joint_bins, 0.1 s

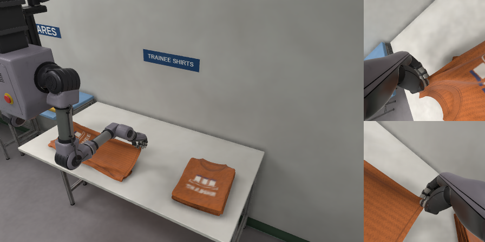R joints -15 0 105 0 -49 -1, 407 -270 926, 8 -1 -100, 100 1 8, 0, tips 16 45 121, 21 59 125, 5 59 124, -11 54 122, -30 55 109. L joints 1 13 95 12 -78 1, 425 348 933, -32 0 -95, -95 0 32, 0, tips 15 -43 122, 21 -58 125, 5 -57 125, -11 -53 122, -29 -53 109. Torso joints 660. Base. Camera -583 -1060 1900, 76 38 -53, 46 -89 2

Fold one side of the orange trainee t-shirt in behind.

130 128 124 128 133 128 0 128 128 128 128 128 128 128 128 128 128 127 128 128 128 128 130 127 124 127 132 127 0 128 128 128 128 128 128 128 128 128 128 128 128 128 128 128 128 128 128 128
